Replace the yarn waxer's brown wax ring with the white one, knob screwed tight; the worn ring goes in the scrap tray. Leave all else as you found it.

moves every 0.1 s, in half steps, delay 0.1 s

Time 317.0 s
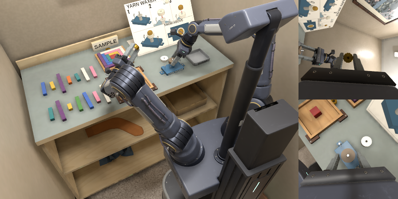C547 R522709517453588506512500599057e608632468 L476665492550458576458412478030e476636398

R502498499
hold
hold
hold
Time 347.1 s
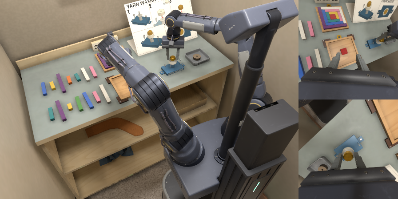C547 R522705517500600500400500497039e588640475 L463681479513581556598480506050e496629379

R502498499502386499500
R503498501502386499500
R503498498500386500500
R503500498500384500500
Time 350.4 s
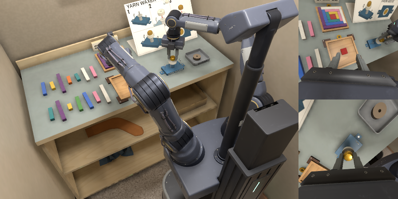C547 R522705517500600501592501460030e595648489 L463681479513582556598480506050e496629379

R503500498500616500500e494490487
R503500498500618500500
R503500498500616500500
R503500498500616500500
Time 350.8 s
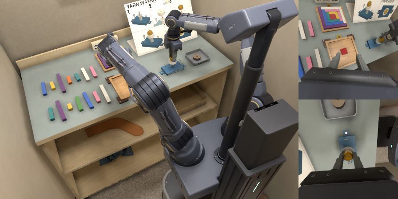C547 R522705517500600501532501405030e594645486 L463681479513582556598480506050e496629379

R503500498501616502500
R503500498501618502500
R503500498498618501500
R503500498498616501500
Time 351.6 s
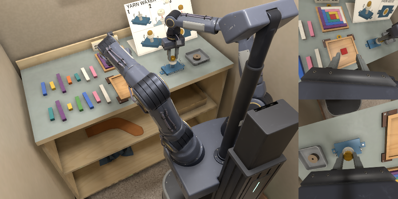C547 R522705517500600501403500477030e590640477 L463681479513582556598480506050e496629379

R503500498501618502500
R503500498501618502500
R503500498501614502500e492496486
R503500498500616500500
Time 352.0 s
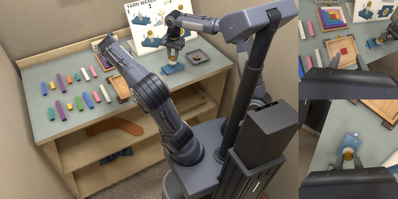C547 R522705517500600501418500557030e587639473 L463681479513582556598480506050e496629379

R503500498501618502500
R503500498501616502500
R503500498500608500510
R503500498500570500500
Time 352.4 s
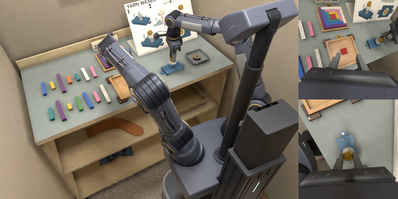C547 R522705517500600500487500599030e584638470 L463681479513582556598480506050e496629379

R503500498500528500500
hold
R502498499
hold
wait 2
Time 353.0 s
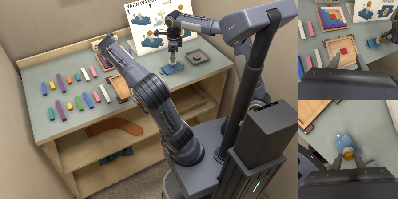C547 R522705517500600500508500600040e583638468 L463681479513581556598480506050e496629379

R502498499500454500500
R502498499500406500500
R503498501500384500500
R502500499500382500500
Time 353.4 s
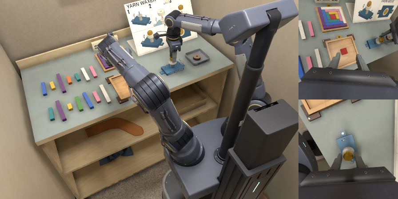C547 R522705517500600500466500594040e584638469 L463681479513581556598480506050e496629379

R502500499500386500500
R502498499500386500500
R502498499500384500500
R502498499500384500500
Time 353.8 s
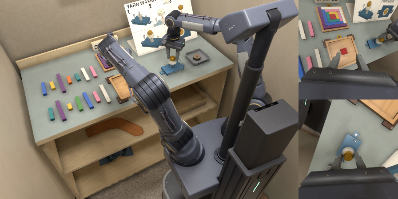C547 R522705517500600500408500540040e587639474 L463681479513581556598480506050e496629379

R503498498500382500500
R503498498500382500500
R502500499500384500500
R502500499502382499500
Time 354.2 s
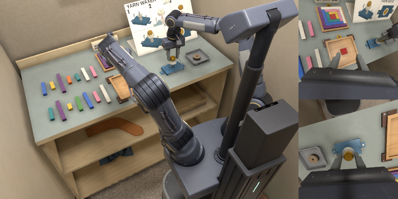C547 R522705517500600500409500458040e590640477 L463681479513581556598480506050e496629379

R502500499502384499500e513512525
R502498499500384500500
R502500499499382498500
R502498499500384500500
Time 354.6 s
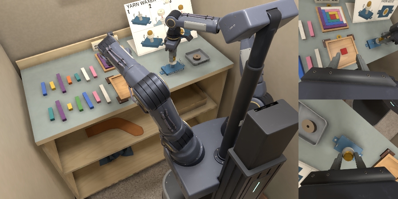C547 R522705517500600500470500405040e592643482 L463681479513581556598480506050e496629379

R502498499500382500500
R503498498500382500500
R502500499502382499500
R502500499502384499500
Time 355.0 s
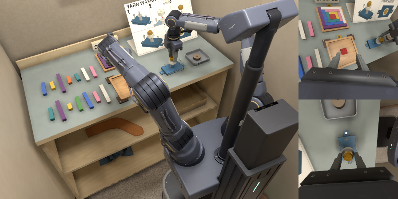C547 R522705517500600500551500414040e594645486 L463681479513581556598480506050e496629379

R502498499500384500500
R502498499500382500500
R502498499500384500500
R502500499500384500500e506520522
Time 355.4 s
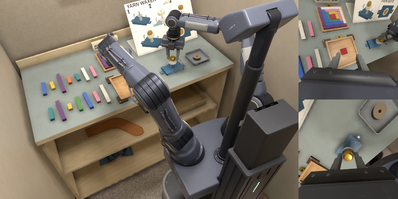C547 R522705517500600500598500479040e596648489 L463681479513581556598480506050e496629379

R502500499500382500500
R502498499500392500500
R501498497502430499500
hold
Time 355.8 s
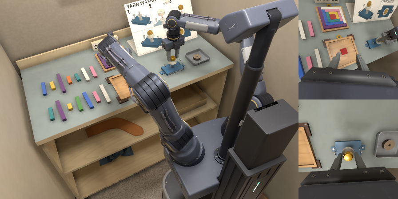C547 R522705517500600500584500555040e597651493 L463681479513581556598480506050e496629379

hold
R503498498498500501481
hold
hold
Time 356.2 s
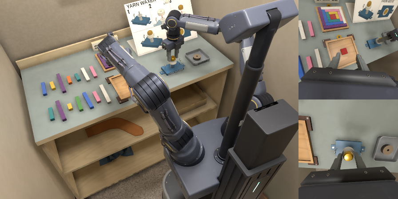C547 R522705517500600500581500559039e597652494 L463681479513581556598480506050e496629379

hold
R503498501501508502500
R503498501500546500500
R503498501500590500500
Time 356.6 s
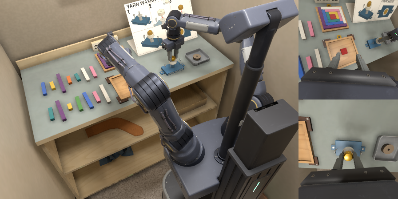C547 R522705517499600500583500555030e597652494 L463681479513581556598480506050e496629379

R503498501500614500500
R503498501500616500500e494488487
R503498501500616500500
R503498501500618500500
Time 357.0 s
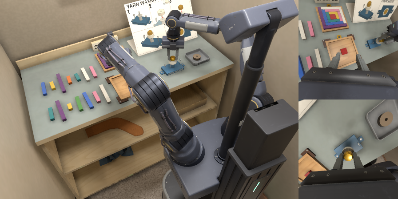C547 R522705517500600500598500480030e596649491 L463681479513581556598480506050e496629379

R503498501502616499500
R503498501500618500500
R504498500500616500500
R504498500500618500500
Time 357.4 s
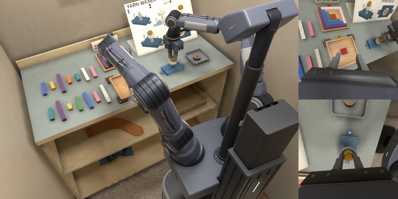C547 R522705517500600500552500414030e594646487 L463681479513582556598480506050e496629379

R504498500500618500500
R504498500500616500500
R504498500500618500500
R503498498500618500500e491492485
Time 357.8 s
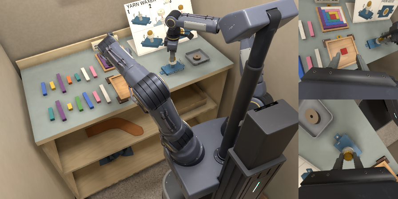C547 R522705517499600500470500405030e593643483 L463681479513582556598480506050e496629379

R503498498500616500500
R503498498500618500500
R503498498500616500500
R503498498500616500500
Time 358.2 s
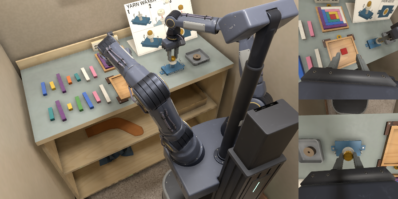C547 R522706517500600501409500458030e590641479 L463681479513582556598480506050e496629379

R503498498500618500500
R503498498500618500500
R503498498501618502500
R503498498501614502500
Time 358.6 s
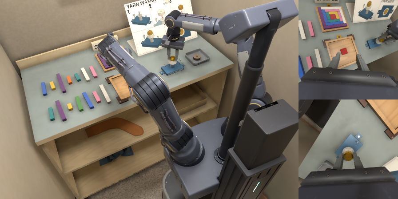C547 R522706517500600501408500539030e588639475 L463681479513582556598480506050e496629379

R503498498501616502500
R502498499499616503500
R502498499501618502500
R502498499500608500510
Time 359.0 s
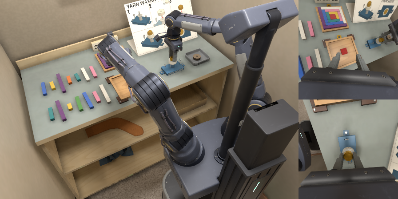C547 R522706517500600500467500594030e585638470 L463681479513581556598480506050e496629379

R502498499500570500509e494500494
R502498499501528502500
hold
hold
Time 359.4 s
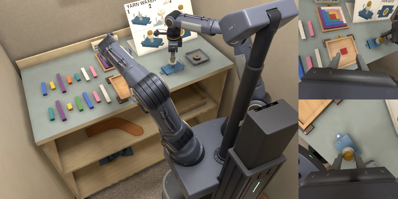C547 R522705517499600501508500600039e583638468 L463681479513582556598480506050e496629379

hold
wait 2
R502500499500454500500
R502500499500406500500
R504498500502384499500
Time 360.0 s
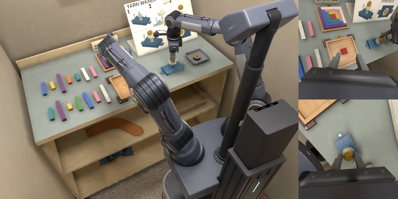C547 R522706517499600500487500599039e584638469 L463681479513581556598480506050e496629379

R503498498502384499500
R502498499500386500500
R502498499499384498500
R502498499500384500500
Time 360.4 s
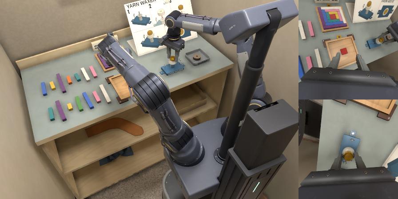C547 R522706517499600501418499557039e587638473 L463681479513581556598480506050e496629379

R502500499500384500500
R503500501500382500500
R502498499502384499500
R501498497502384499500
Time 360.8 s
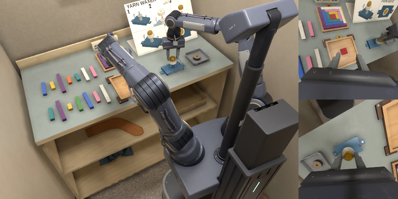C547 R522706517499600500403500477039e589640477 L463681479513581556598480506050e496629379

R503498498500384500500
R503500501499382498500
R502500499500384500500
R501500497500384500500
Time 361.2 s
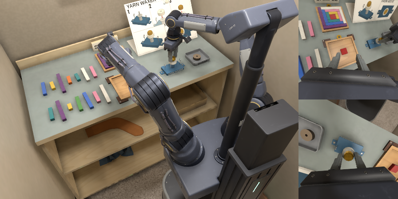C547 R522706517500600500452500412039e592642481 L463681479513581556598480506050e496629379

R503498498502384499500e512516523
R502498499502382499500
R502498499500384500500
R502498499500386500500
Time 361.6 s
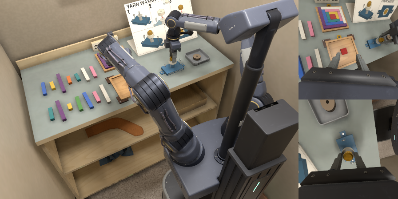C547 R522706517500600501533501405039e594645485 L463681479513581556598480506050e496629379

R502500499502386499500
R502500499502382499500
R503498498500384500500
R502498499500384500500
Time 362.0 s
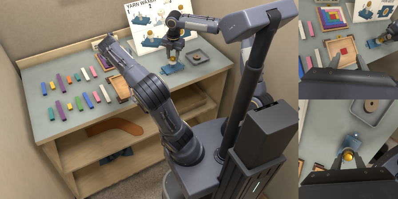C547 R522706517500600501591500460039e595648489 L463681479513581556598480506050e496629379

R502498499500382500500
R502500499500382500500
R502498499500390500500e505520523
R502498499502430499500
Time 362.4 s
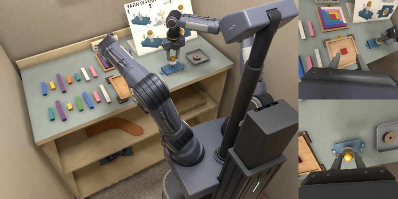C547 R522706517500600500591500541039e597651492 L463681479513581556598480506050e496629379

hold
R503500498500496500500
R502498499500500500481
R502498499
hold
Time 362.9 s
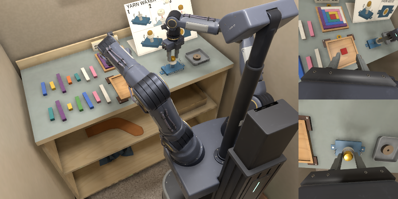C547 R522706517500600500580500559039e597652494 L463681479513582556598480506050e496629379

hold
R502500499500508500500
R502500499500548500500
R502500499501590502500
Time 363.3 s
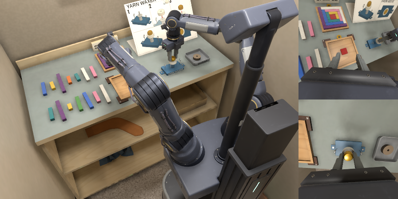C547 R522706517500600501581500558030e597652494 L463681479513581556598480506050e496629379

R502500499501612502500
R502500499499616503500
R502500499499616503500
R502500499501616502500
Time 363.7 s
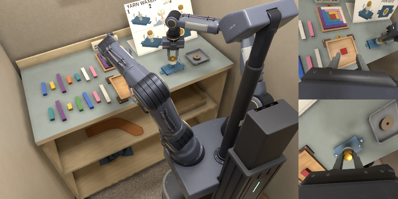C547 R522706517500600501599500490030e596649490 L463681479513581556598480506050e496629379

R502500499501618502500
R502500499501616502500
R502500499501614502500e496490486
R502500499501618502500
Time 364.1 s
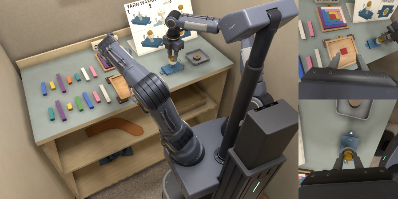C547 R522706517500600500560500420030e594646486 L463681479513582556598480506050e496629379

R503500498501616502500
R503500498501618502500
R503500498501618502500
R503500498500616500500
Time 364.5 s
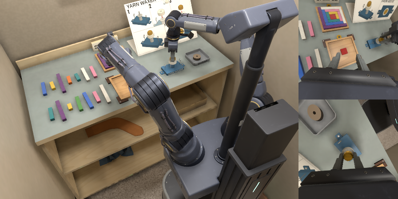C547 R522706517500600500480500402030e593643483 L463681479513582556598480506050e496629379

R503500498500618500500
R503500498500616500500
R503500498500618500500
R503500498500614500500
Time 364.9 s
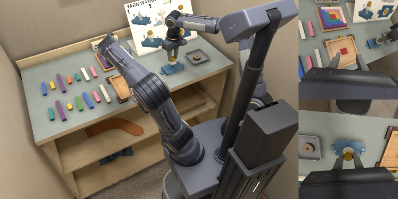C547 R522706517500600501414500449030e590641479 L463681479513582556598480506050e496629379

R503500498501614502500
R503500498501616502500
R503500498499618503500e490496487
R502500499499616503500
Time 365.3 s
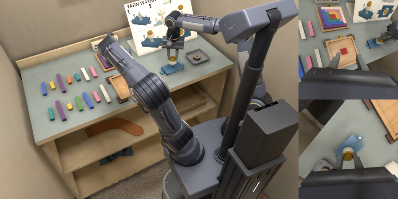C547 R522706517500600501404500529030e587639474 L463681479513582556598480506050e496629379

R502500499501618502500
R502500499500618500500
R503500498501618502500
R503500498501610502510
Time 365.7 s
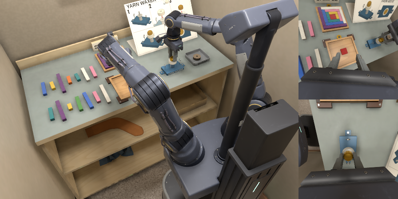C547 R522706517500600500457500590030e585638471 L463681479513581556598480506050e496629379

R503500498500570500509
hold
R502498499
hold
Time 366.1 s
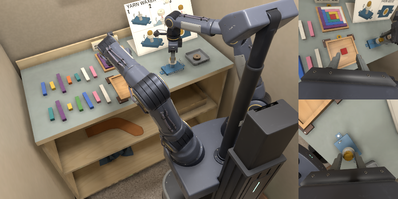C547 R522706517500600500508500600040e583638468 L463681479513581556598480506050e496629379

hold
hold
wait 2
R502498499500454500500
R502498499500408500500
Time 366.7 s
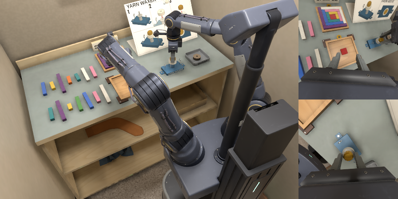C547 R522706517500600500507500600039e583638468 L463681479513581556598480506050e496629379

R503500501500388500500
R502500499500382500500
R503500498500382500500
R503498498500384500500
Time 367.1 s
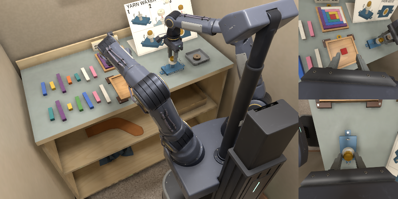C547 R522706517500600500439500579039e585639472 L463681479513581556598480506050e496629379

R502498499500382500500
R502498499500384500500
R502498499500384500500
R503498498500384500500e516510526
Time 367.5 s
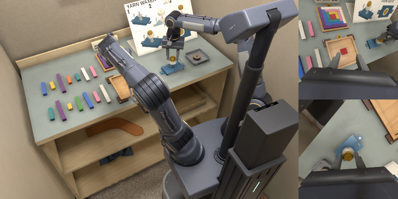C547 R522706517500600500400500508039e588640475 L463681479513581556598480506050e496629379

R502500499502384499500
R503500501502382499500
R502500499500384500500
R502498499500384500500
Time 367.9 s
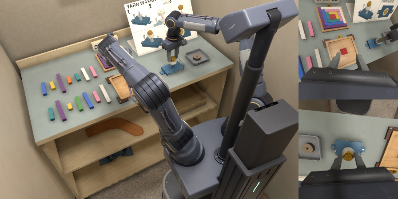C547 R522706517500600501427500432039e591642480 L463681479513581556598480506050e496629379

R502498499500384500500
R502498499502384499500
R502500499502384499500
R503500498502384499500
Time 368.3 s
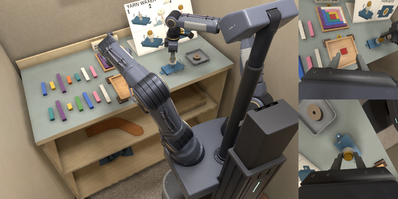C547 R522706517499600501501501400039e593644484 L463681479513581556598480506050e496629379

R503498498499386498500
R502498499499382498500e508520525
R500500500500382500500
R503500501500390500500
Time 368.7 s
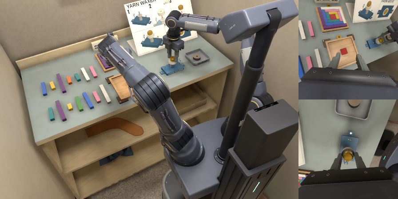C547 R522706517500600500574500433039e595647488 L463681479513581556598480506050e496629379

R503498498500432500500
R501498497500470500500
hold
R502498499500500500481
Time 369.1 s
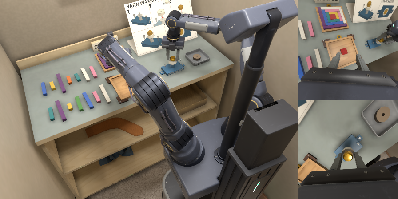C547 R522706517500600500598500480039e596649491 L463681479513581556598480506050e496629379

hold
hold
hold
hold
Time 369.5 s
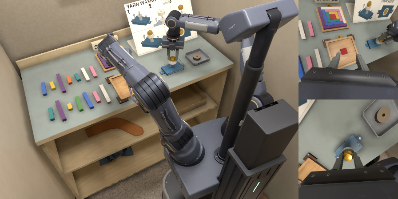C547 R522706517500600500598500480030e596649491 L463681479513582556598480506050e496629379

hold
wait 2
R503500498501542502500
R503500498501584502500
R502500499500606500500
